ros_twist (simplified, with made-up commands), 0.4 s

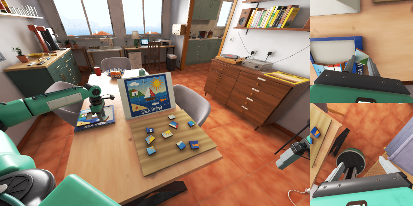R 424 -285 253, 0 0 -100, 0 -100 0, 110. L 483 577 73, 0 0 -100, -85 -52 0, 39. Base. Camera 133 37 577, 74 34 -58, 41 -91 0

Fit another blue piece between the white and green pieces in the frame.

right_twist: {linear: {x: 0.000, y: 0.001, z: 0.000}, angular: {x: 0.00, y: 0.00, z: 0.00}}
right_gripper: {position: 0.110}
left_twist: {linear: {x: 0.020, y: 0.272, z: -0.022}, angular: {x: 0.00, y: -0.01, z: 0.67}}
left_gripper: {position: 0.027}
cmd_vel: {linear: {x: 0.000, y: 0.000}, angular: {z: 0.000}}
